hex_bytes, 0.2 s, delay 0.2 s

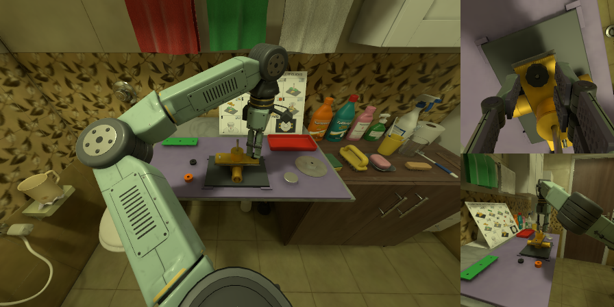R 83 313 397, 0 100 1, -36 1 -93, 35. Base. Camera 439, 0 65 76, 100 0 0

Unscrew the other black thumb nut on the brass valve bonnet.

8027FE8678008009DAB57800800800
